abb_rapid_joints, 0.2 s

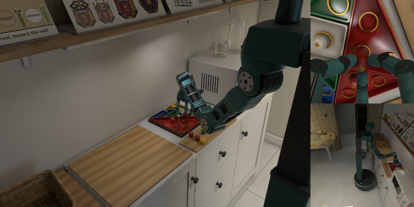R joints 12 31 91 -24 -90 -147, 560 -147 865, 0 0 -100, -62 79 0, 20, tips 0 -19 152, 16 9 152, -16 9 153. Torso joints 626. Base. Camera -306 685 1568, 71 -52 -47, -60 -80 -4
MoveAbsJ [11.9,31.0,91.2,-24.3,-89.7,-147.1], vmax, fine, tool0;
g_MoveTo 20.0;
Set_thumb [0.0,-18.7,152.3];
Set_index [15.8,9.1,152.2];
Set_middle [-15.6,9.0,152.7];
Set_torso [626.1];
Set_base [0.0,0.0,0.0];

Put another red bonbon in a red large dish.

MoveAbsJ [11.9,29.8,89.3,-24.3,-86.8,-145.8], vmax, fine, tool0;
g_MoveTo 5.1;
Set_thumb [0.0,-9.7,148.7];
Set_index [4.5,2.5,146.8];
Set_middle [-4.2,2.4,147.2];
Set_base [0.1,0.0,0.0];
